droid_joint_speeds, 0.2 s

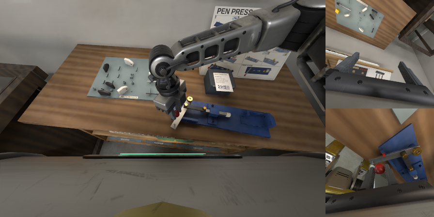R joints 91 14 -106 112 -82 88 42, 285 -50 951, -18 -25 -95, 81 -58 0, 28. L joints -11 133 59 81 113 -109 -146, 380 342 1440, 44 16 -88, -19 98 8, 110. Torso joints 472. Base. Head 0 62. Camera 104 0 1326, 47 0 -88, 0 -100 0

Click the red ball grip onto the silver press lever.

[-0.14, -0.30, -0.12, -0.22, 0.29, 0.14, 0.32, 1.00, 0.00, 0.01, 0.00, -0.02, 0.00, -0.01, -0.01, 0.00, -0.004, 0.000, 0.000, 0.00, 0.00, 0.00]
